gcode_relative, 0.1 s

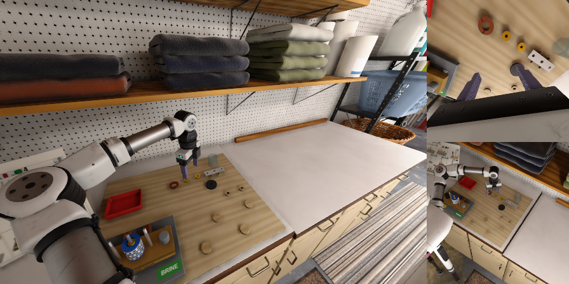R 722 -127 143, 0 0 -100, 71 -70 0, 78. Base. Camera 253 -35 557, 79 -33 -51, -39 -92 0

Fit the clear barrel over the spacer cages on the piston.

G91 G1 X17.7 Y-20.2 Z-0.9
